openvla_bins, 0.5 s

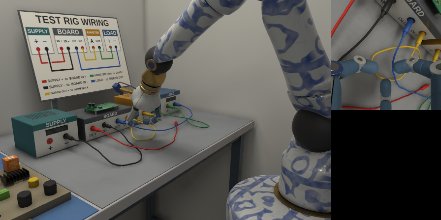R -88 36 894, -28 67 69, 58 -46 68, 26, tips 0 -21 133, 19 11 133, -18 10 133. Base. Camera 323, 0 -97 -25

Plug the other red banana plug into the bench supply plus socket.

208 133 151 127 210 149 47 128 128 128 128 128 128 128 128 128 128 128 128
